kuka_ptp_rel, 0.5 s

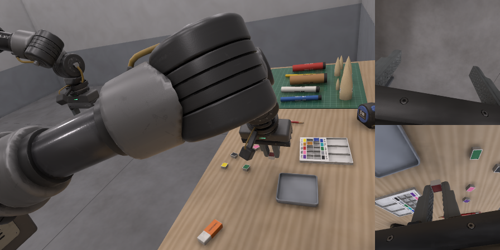R joints -39 113 23 97 -46 4 118, 536 -578 65, 43 -1 -90, 3 100 0, 15. L joints 128 -4 -118 94 -57 36 -171, 489 -6 154, 0 0 -100, 0 100 0, 110. Torso joints 655. Camera -29 -707 474, 75 48 -45, 43 -87 -22

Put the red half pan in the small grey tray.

R: PTP_REL {A1 10.71, A2 -13.39, A3 -4.93, A4 -3.18, A5 -7.46, A6 -2.05, A7 -14.98}
R: GRIP(11.4)
L: PTP_REL {A1 -0.14, A2 0.08, A3 -0.09, A4 0.03, A5 0.07, A6 -0.12, A7 -0.06}
SET_torso({t1 0.9})
